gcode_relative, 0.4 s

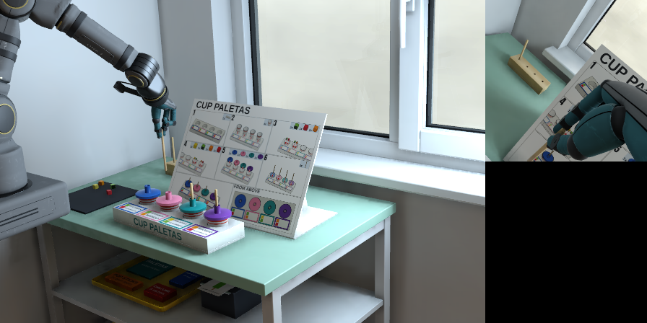R 479 -96 211, 0 21 -98, 100 9 1, 0, tips 13 29 105, 14 44 106, 6 36 61. Base. Camera -711 -1347 640, 73 61 -29, 63 -78 -6

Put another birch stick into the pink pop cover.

G91 G1 X-46.3 Y-49.0 Z-10.7 A0.1 B-0.3 C1.8 S0.0
